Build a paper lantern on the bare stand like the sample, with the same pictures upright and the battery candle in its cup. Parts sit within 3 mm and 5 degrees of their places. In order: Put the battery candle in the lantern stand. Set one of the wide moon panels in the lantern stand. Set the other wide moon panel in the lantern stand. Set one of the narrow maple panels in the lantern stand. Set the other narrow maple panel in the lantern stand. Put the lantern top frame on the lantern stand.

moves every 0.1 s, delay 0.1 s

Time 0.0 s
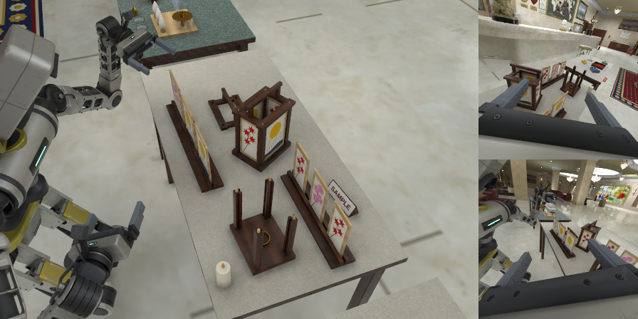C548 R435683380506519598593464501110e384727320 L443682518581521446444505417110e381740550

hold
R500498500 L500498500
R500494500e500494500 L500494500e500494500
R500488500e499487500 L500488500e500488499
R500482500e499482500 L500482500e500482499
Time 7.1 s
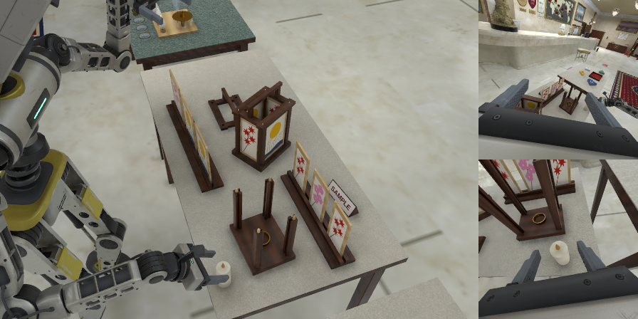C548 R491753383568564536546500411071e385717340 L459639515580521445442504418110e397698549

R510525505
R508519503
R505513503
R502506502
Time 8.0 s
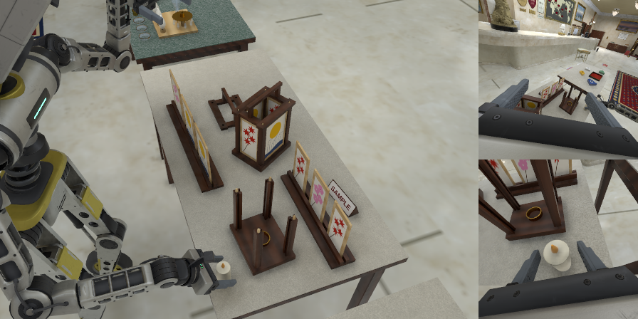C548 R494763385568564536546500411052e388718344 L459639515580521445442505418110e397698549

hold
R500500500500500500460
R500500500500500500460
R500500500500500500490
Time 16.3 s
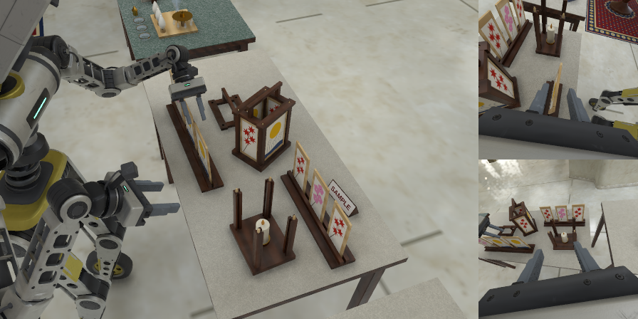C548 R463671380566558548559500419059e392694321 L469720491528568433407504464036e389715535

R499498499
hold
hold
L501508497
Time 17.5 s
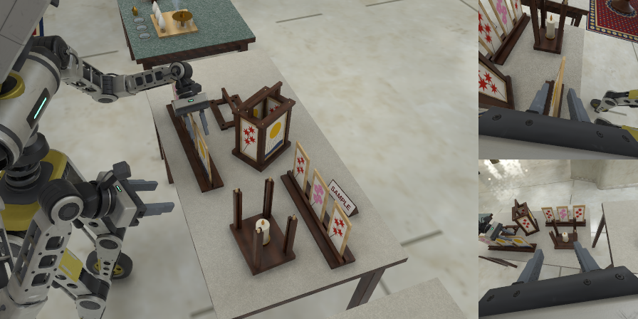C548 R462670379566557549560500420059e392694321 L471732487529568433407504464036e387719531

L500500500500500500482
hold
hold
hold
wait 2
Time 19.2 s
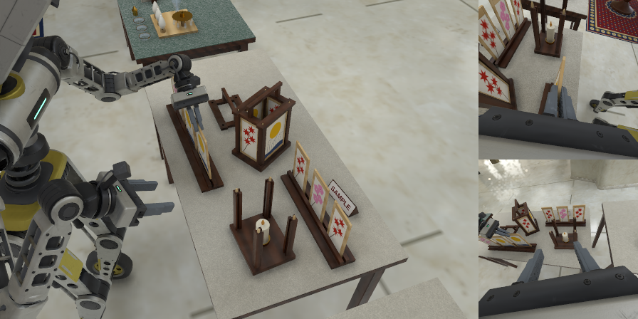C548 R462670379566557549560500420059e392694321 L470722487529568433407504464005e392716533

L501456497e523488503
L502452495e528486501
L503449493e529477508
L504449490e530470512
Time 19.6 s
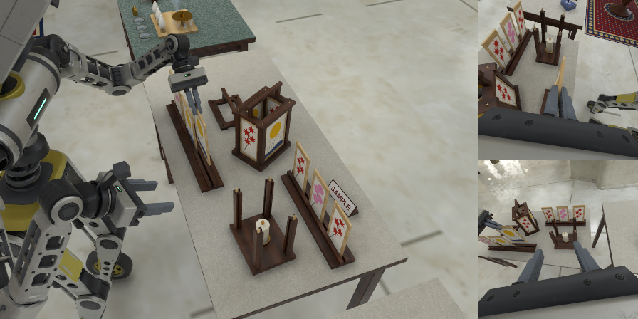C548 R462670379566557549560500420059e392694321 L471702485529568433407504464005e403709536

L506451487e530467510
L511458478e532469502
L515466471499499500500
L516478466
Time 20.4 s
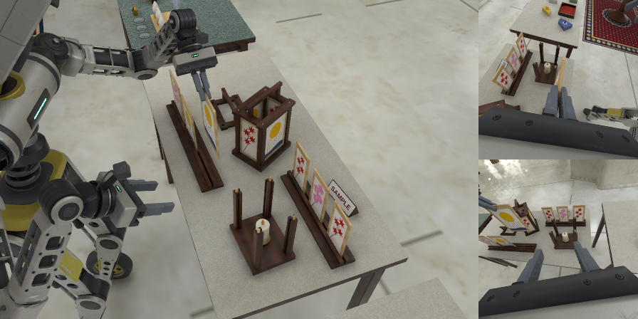C548 R462670379566557549560500420059e392694321 L481677464529568433407503463005e426692528

L519499461
L521499455499499500500e520494466
L522499453e519493463
L522499452e517490462
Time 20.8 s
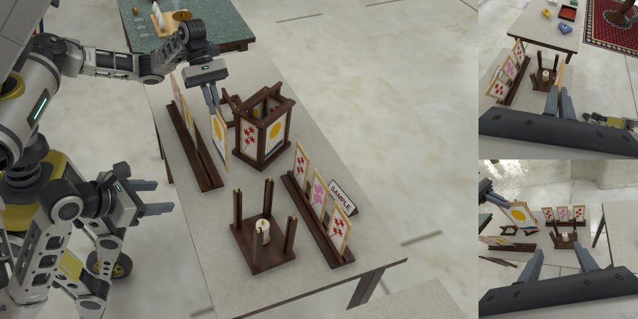C548 R462670379566557549560500420059e392694321 L489677447528569433407501463005e435689514

L523499452500499500500
L523499452
L522499453499499500500
L520501458499499500500
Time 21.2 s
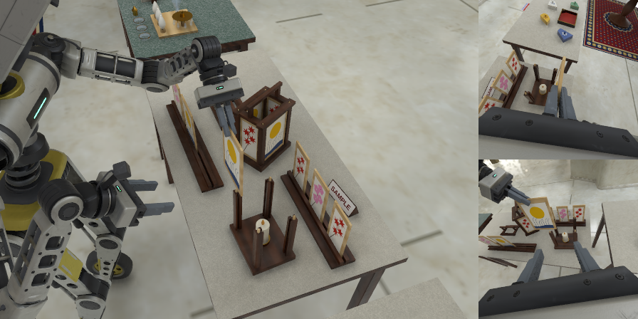C548 R462670379566557549560500420059e391694321 L499677426528569433408501462005e441682498

L517504464
L513510475
L508514485
L504511494499499500500
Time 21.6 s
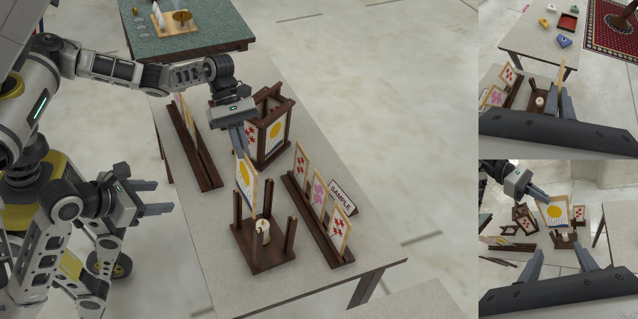C548 R462670379566557549560500420059e392694321 L506679412528569433408500461005e443679488

hold
hold
hold
L500500500
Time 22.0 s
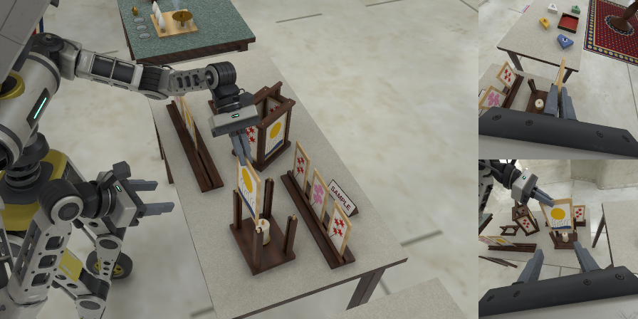C548 R462670379566557549560500420059e392694321 L507681411529568433408500461005e442680488

L500502500
L500504500
L500506501
L500506501
L500505500
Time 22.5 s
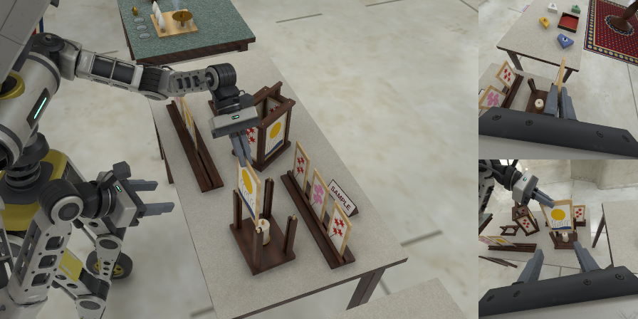C548 R462670379566557549560500420059e391694321 L507683412529568433408500461005e442681489

L500504500
L500505500
L500505500
L500505500
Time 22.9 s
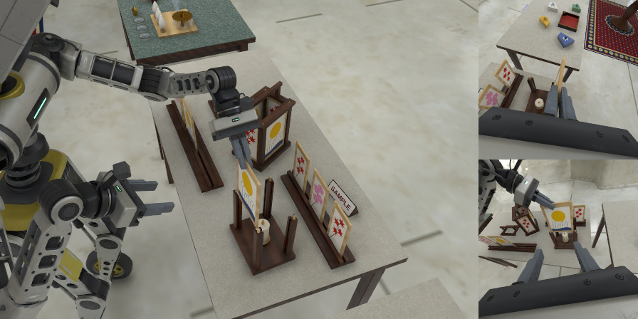C548 R462670379566557549560500420059e391694321 L507685412529568433408500461005e442682489

L500505500
L500505500
hold
hold
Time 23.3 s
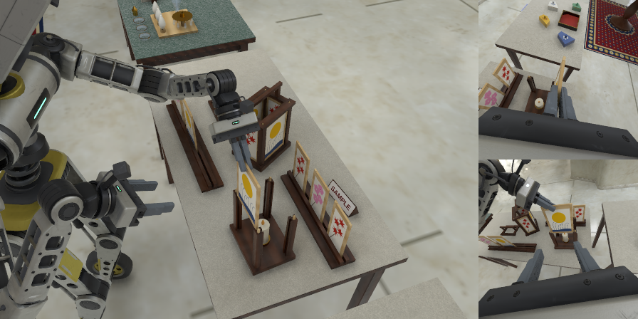C548 R462670379566557549560500420059e391694321 L507687412529568433408500461005e441683489

hold
L500509500e497508498
L500519499
L500527499
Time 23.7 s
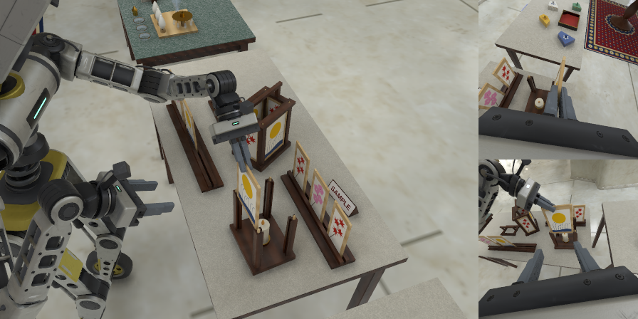C548 R462670379566557549560500420059e392694321 L507690411529568433408500461005e440686489

L500530500
L500535500
L500538500
L500539501
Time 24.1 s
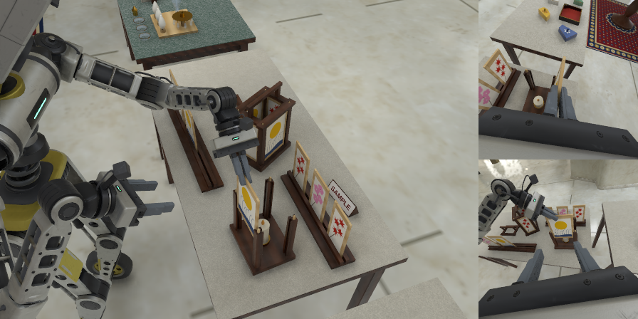C548 R462670379566557549560500420059e392694321 L507704411529568433408500461005e437693490

L500539501
L500539500
L500537500
L500529500e492511496
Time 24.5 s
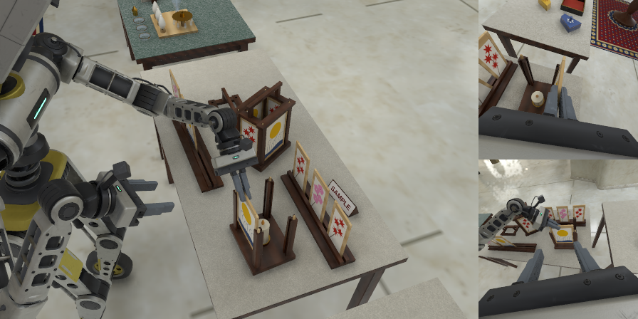C548 R462670379566557549560500420059e392694321 L507721411529568433408500461005e433699490

L500520500
L500514500
L500510500
L499506500
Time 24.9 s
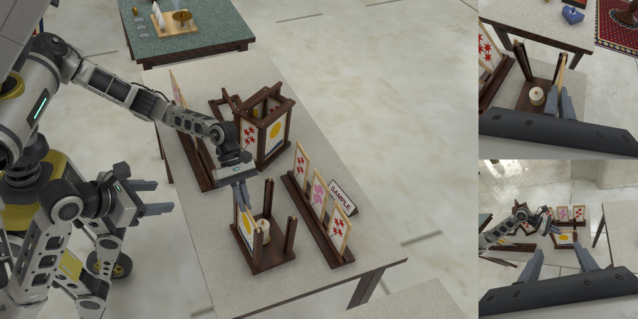C548 R462670379566557549560500420059e392694321 L507730411529568433408500461005e432701489

hold
hold
hold
L500501500500500500519
hold
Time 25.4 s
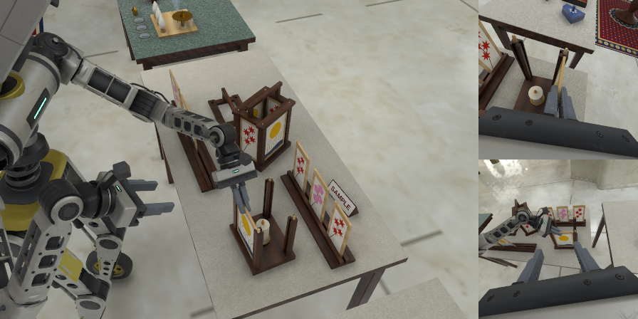C548 R462670379566557549560500420059e392694321 L507730411529568433408500461005e431702489

hold
L500499500
L499492503
L497481508
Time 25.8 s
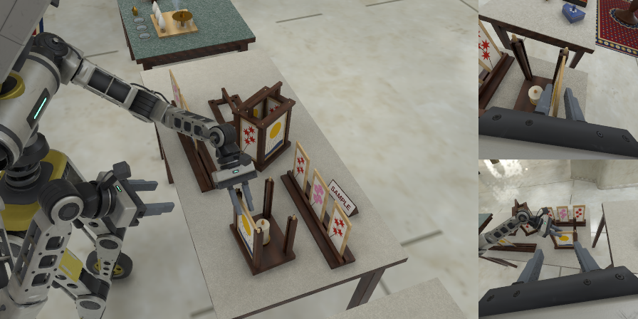C548 R462670379566557549560500420059e392694321 L506730411529568433408500461024e431702489

L495471513
L493466518
L490470524
L486482532
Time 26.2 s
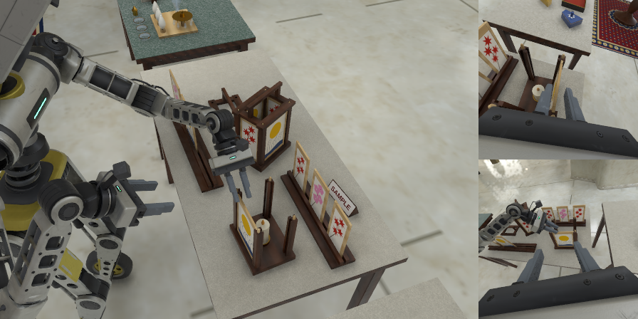C548 R462670379566557549560500420059e392694321 L504718418529568433408500460024e432701498

L483493539500501500503e487511532
L481500545
L479503548
L478504550
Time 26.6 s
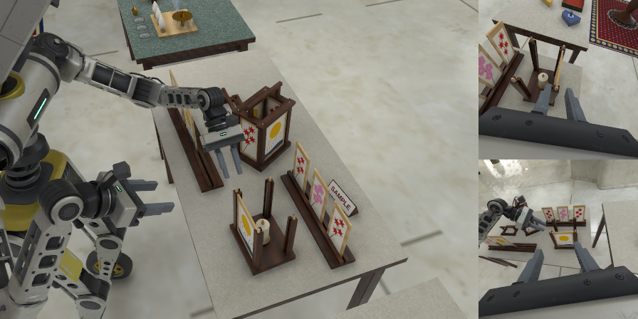C548 R462670379566557549560500420059e392694321 L496715436529568433408501461027e424705514

L478504550500501500500
L478504549
L478504549500501500503e470501535
L479504550e469499533
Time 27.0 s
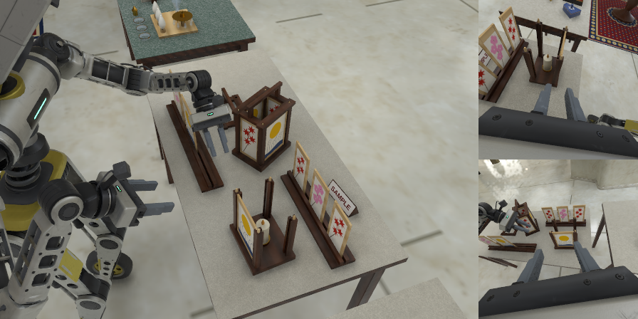C548 R462670379566557549560500420059e392694321 L486716457529568433408501461027e412706531

L479504550500501500500e468495533
L479504550e466491532
L479504549500501500500e465488530
L479504550501501500500e465486528
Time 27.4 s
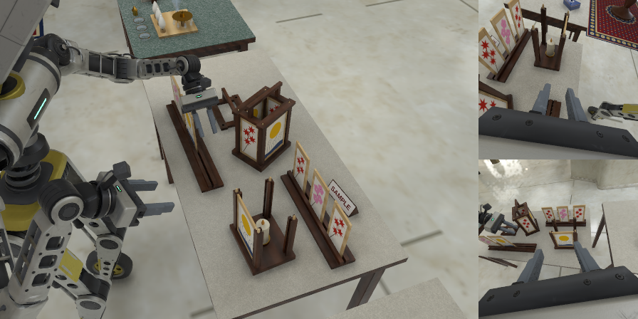C548 R462670379566557549560500420059e392694321 L477717479529568432407502462030e397703545

L478503550501501500503e465486525
L478503550500501500500
L479504550
L479504550500501500500
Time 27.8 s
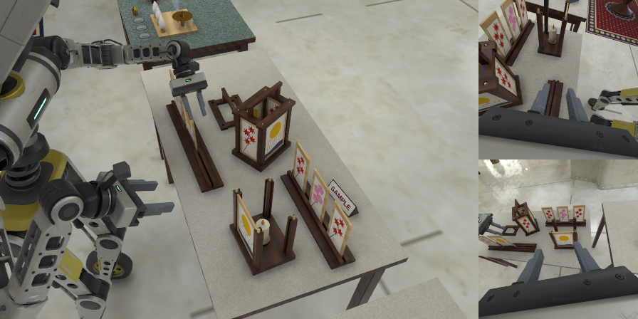C548 R462670379566557549560500420059e392694321 L467718500528568433407502463033e382697554

L479504550
L479504550e475497503
L481504545500500500503
L485503536
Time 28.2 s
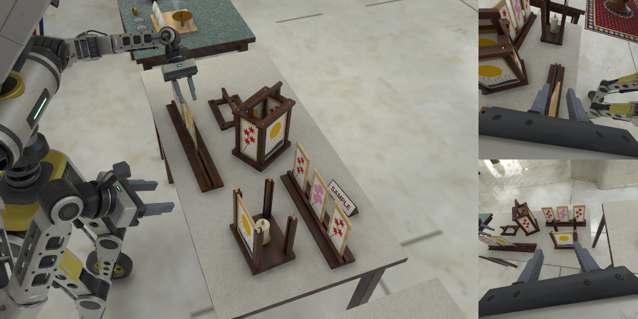C548 R462670379566557549560500420059e392694321 L458720521528568432407503464035e370694556

L491502523
L496502510
hold
hold
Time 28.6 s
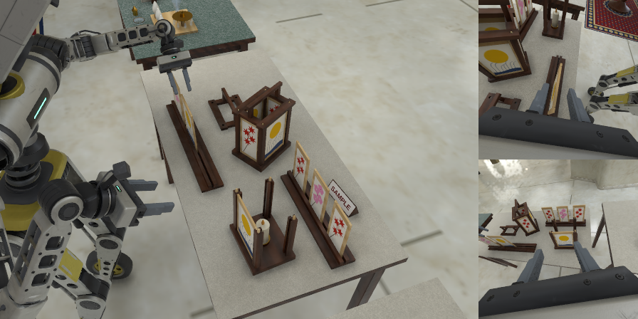C548 R462670379566557549560500420059e392694321 L454720529528568432407503464036e368694556

hold
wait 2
L502508497
L503517494
L504522491
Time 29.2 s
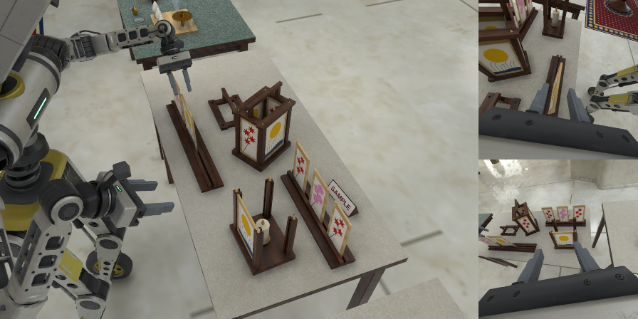C548 R462670379566557549560500420059e392694321 L455722528528568432407503464036e369695556

L504522491
L503519493
L502513495
L501506497
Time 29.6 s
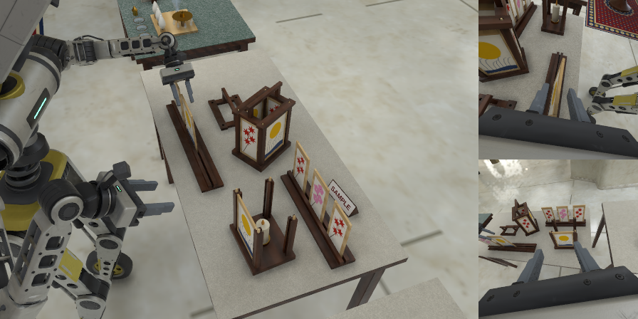C548 R462670379566557549560500420059e392694321 L456731524528568432407502464036e369698554

L500502499
hold
L500500500500500500482
hold
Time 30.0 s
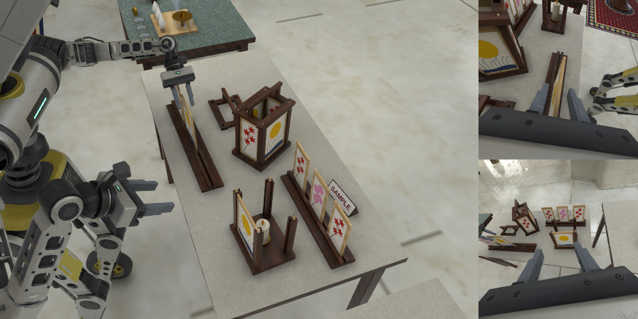C548 R462670379566557549560500420059e392694321 L457732524528568432407503464029e369698554

hold
hold
L500500500500500500482
hold
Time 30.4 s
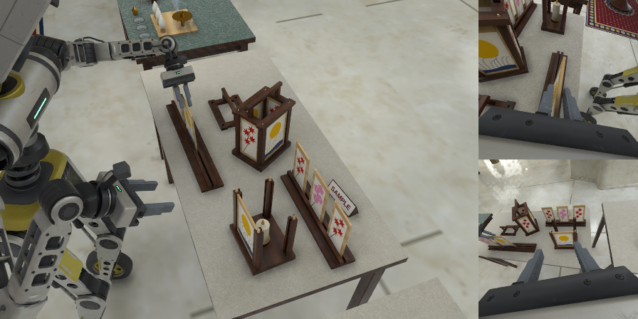C548 R462670379566557549560500420059e392694321 L457732524528568432407503464005e369698554

hold
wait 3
L499488500
L499476500
L499468500
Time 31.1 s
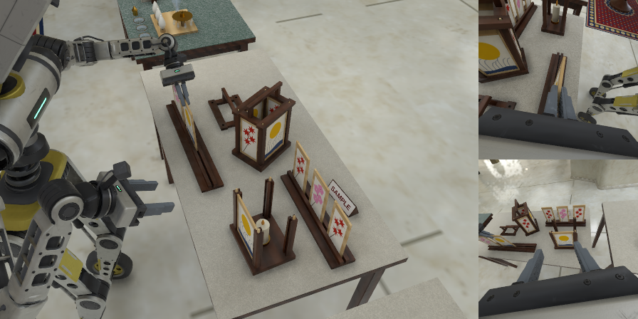C548 R462670379566557549560500420059e392694321 L456727524528568432407503464005e369697555

L501465498
L505464493500497500500
L511463487500494500500
L517462481500491500500
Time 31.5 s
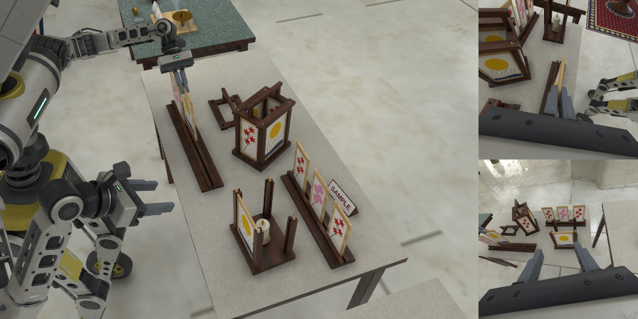C548 R462670379566557549560500420059e392694321 L459712521531569434408503460005e371691558

L521462476499488500500
L523463474499486500500
L523463474499487500500
L520467476499489500500
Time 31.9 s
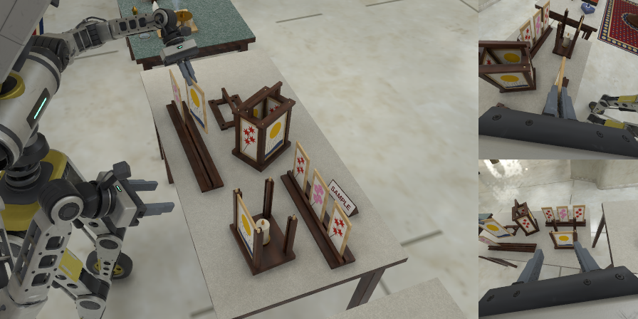C548 R462670379566557549560500420059e392694321 L468696510542569440417502444005e379681562

L518471480499490500500e518473505
L516473483499490500500e521490499
L517473482499490500500e530510491
L517474481499490500500e537521484
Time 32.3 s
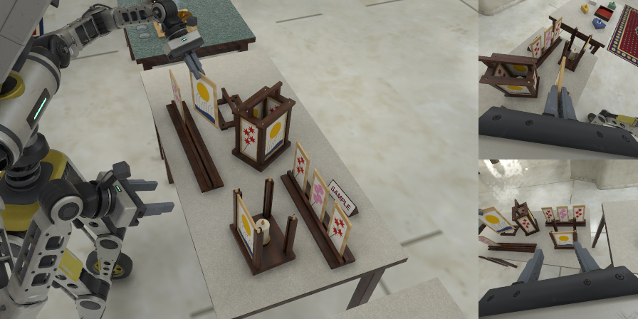C548 R462670380566557549560500420059e392694321 L475684502550568447427500432005e389676562

L517475482500491500500e538514483
L514477484500492500500
L510483488500494500500
L505492495
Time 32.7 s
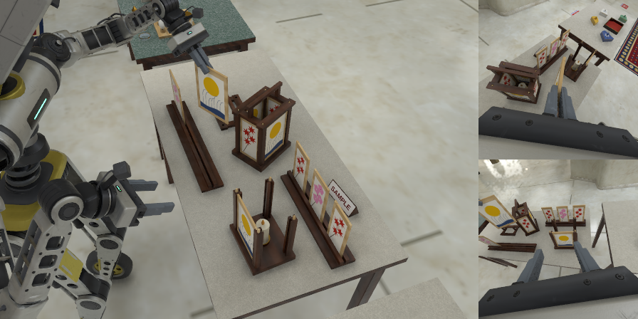C548 R462670379566557549560500420059e392694321 L481674495556569453435500424005e403679555

L501498499
hold
hold
B501500497
B507500487
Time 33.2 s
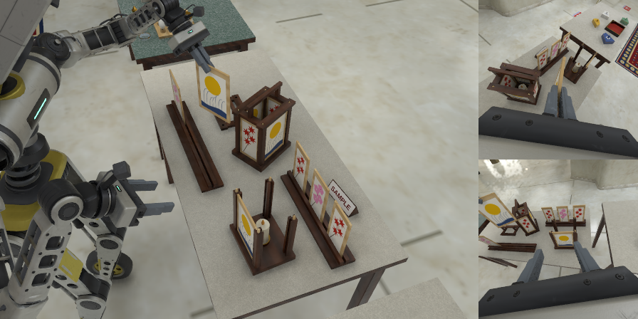C548 R462670379566557549560500420059e392694321 L482674495556568453436500424005e404679555

B516500472
L502501499 B525499457
R502501498 B532498445
R500501498 L501500498 B537498437
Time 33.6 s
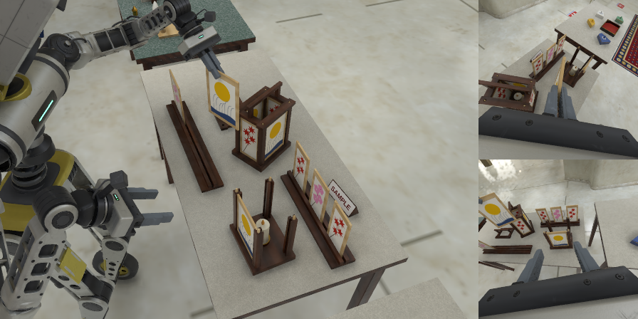C548 R464670369570557542551500414059e387694316 L494674482551568448428500430005e428679547

B540498431
B540497429
B539497431
B536498438
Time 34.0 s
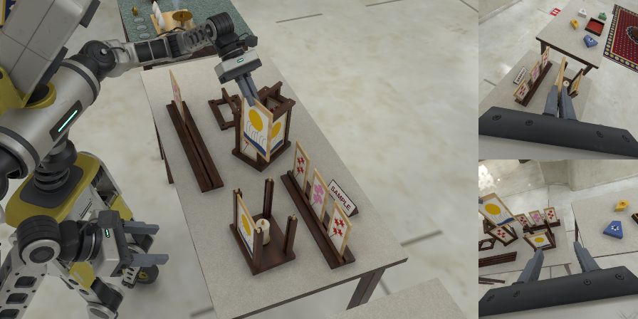C548 R464670344577557527533500405059e378694310 L518674449539568438415500447005e467679526

B531499447
B523499459
B515499473
R499499501 B506500488
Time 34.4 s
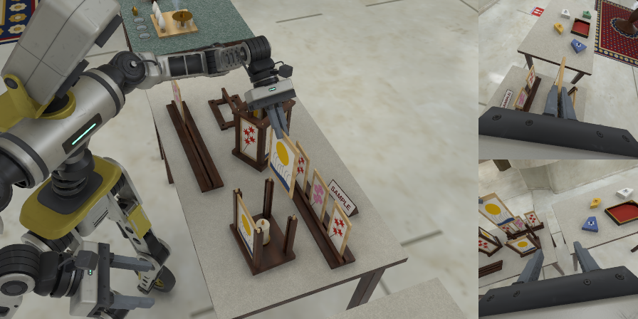C548 R462670328581557515518500402059e372694306 L530674423529569433408500460005e488679510

R500499502 L499499503
hold
L500500501
hold
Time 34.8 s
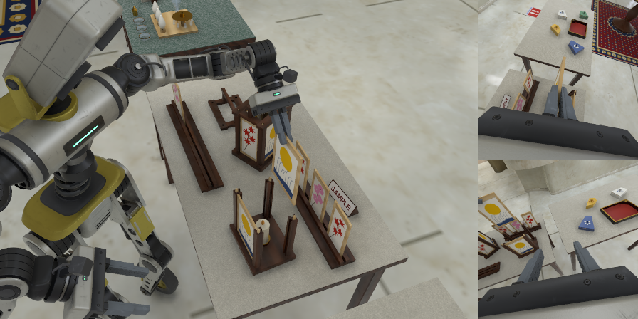C548 R461670327581557514517500401059e372694306 L530674422529568433408500461005e488679510

hold
hold
L500506500
L500512500
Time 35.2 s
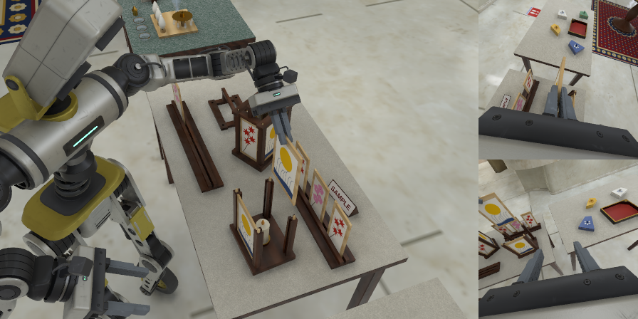C548 R461670327581557514517500401059e372694306 L531674421529568433408500461005e488679510

L500517501
L499517501
L499511500
hold
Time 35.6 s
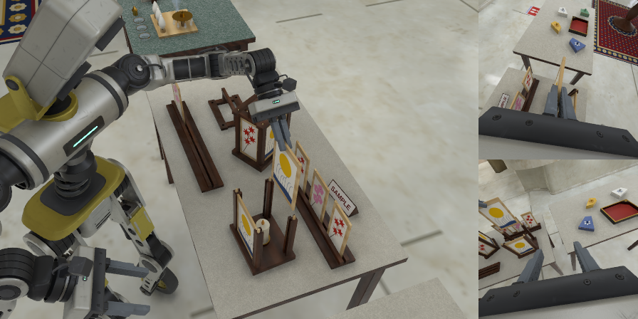C548 R461670327581557514517500401059e372694306 L530681422529568433408500461005e485681513

hold
L500500500
L500502500
L501504499
L501505499
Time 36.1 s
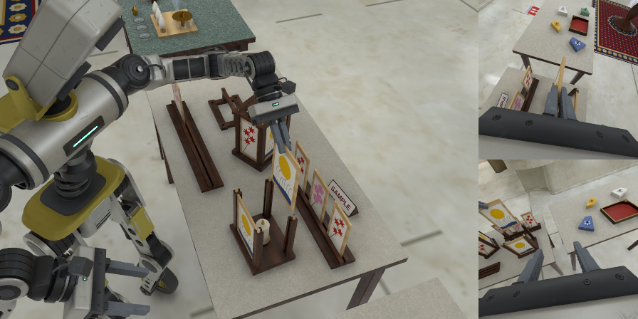C548 R461670327581557514517500401059e372694306 L530682421529568433408500461005e485681513

L500506500
L500506500
L500505500
L500505500
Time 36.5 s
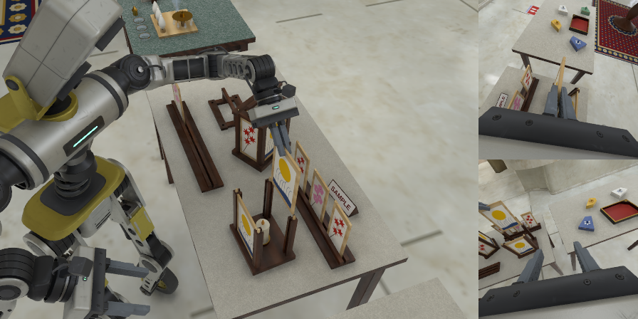C548 R461670327581557514517500401059e372694306 L531684421529568433408500461005e485682513

L500505500
L500504500
L500504500
L500505500
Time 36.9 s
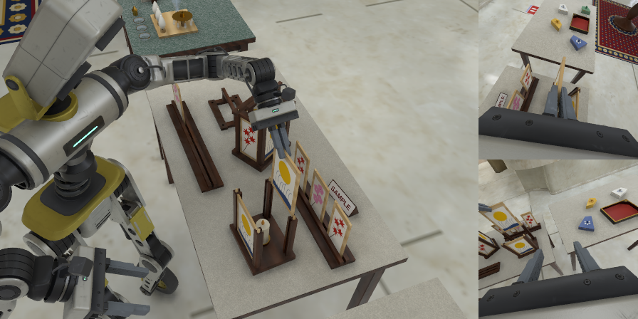C548 R461670327581557514517500401059e372694306 L531686421529568433408500461005e484682514

hold
hold
L500500500
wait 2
L499507500
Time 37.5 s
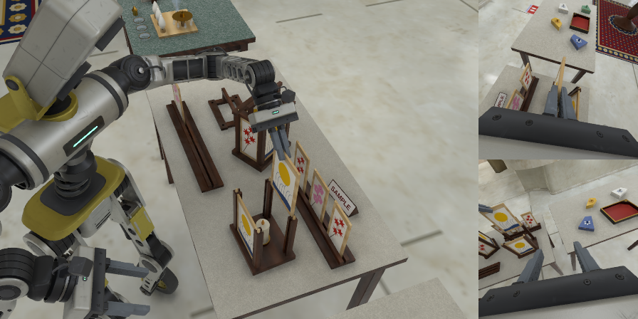C548 R461670327581557514517500401059e372694306 L531687421529568433408500461005e484682514

L499516500
L500525501
L500530501
L500534500
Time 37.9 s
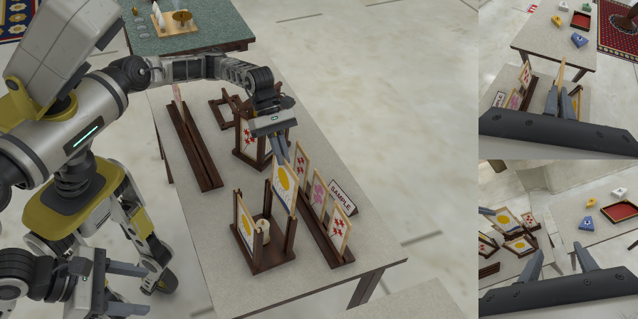C548 R461670327581557514517500401059e372694306 L531695421529568433408500461005e480685517

L500537500
L500539500
L499540500
L499539500
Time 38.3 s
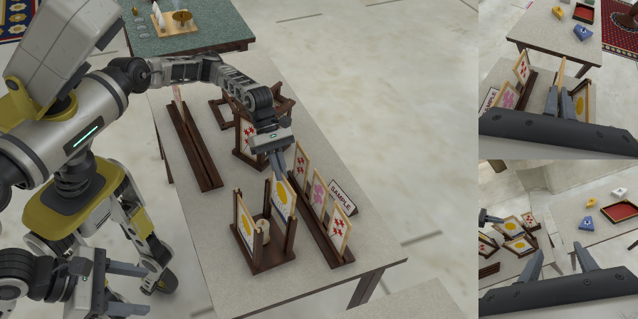C548 R461670327581557514517500401059e372694306 L531712421529568433408500461005e476689518

L500538500
L500531500
L500522500
L500515500
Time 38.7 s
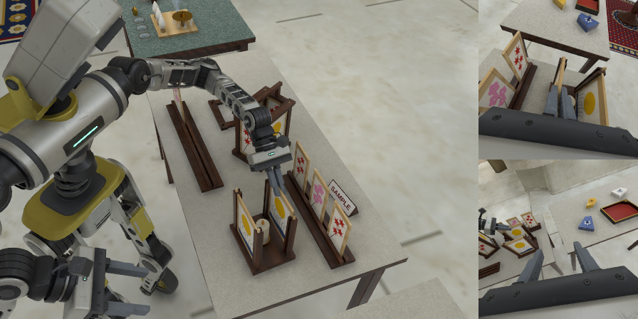C548 R461670327581557514517500401059e372694306 L531727421529568433408500461005e473694517

L500511500
L500507501
hold
hold
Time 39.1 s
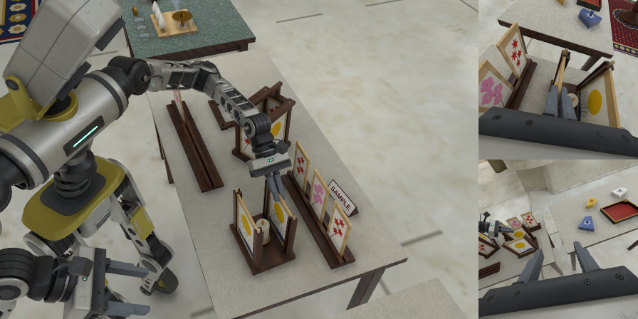C548 R461670327581557514517500401059e372694306 L531730421529568433408500461005e473695517

L500500500500500501519
hold
hold
hold
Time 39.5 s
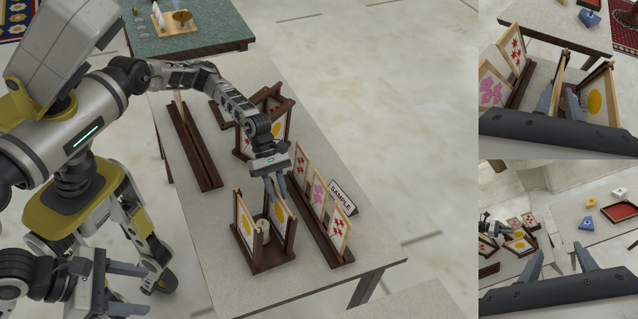C548 R461670327581557514517500401059e372694306 L531730421528568433408499461024e473695517

hold
L498490504
L496478509
L497470512
L499468511
